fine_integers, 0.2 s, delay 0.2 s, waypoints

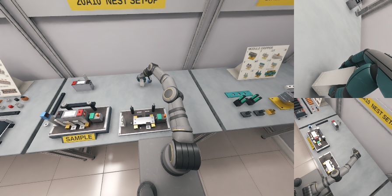R 693 132 61, 24 -9 -97, 33 94 0, 33, tips 13 16 104, 17 62 105, 3 62 105. Base. Head -6 53. Camera 15 152 691, 60 -6 -80, -10 -100 0
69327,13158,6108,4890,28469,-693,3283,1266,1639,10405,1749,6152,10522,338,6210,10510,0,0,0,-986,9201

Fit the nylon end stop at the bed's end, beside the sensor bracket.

62641,15059,10213,7765,27799,-1003,1794,1370,3411,9945,1741,4853,10225,349,5581,10329,-8,-26,1,-938,9185
